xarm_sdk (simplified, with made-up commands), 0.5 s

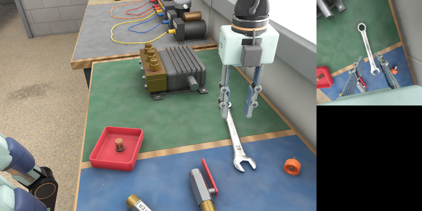R 575 -368 929, 0 0 -100, 84 -55 0, 40. Base. Camera 200 -681 1275, 39 71 -58, 86 -51 -6
arm.set_servo_cartesian([574.6, -367.6, 929.1, 179.9, 0.2, 56.7])
arm.set_gripper_position(248)
base.move(0.0, 0.0, 0.0)

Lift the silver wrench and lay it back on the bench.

arm.set_servo_cartesian([574.6, -367.7, 1002.0, 180.1, 0.2, 56.8])
base.move(0.0, 0.1, 0.0)
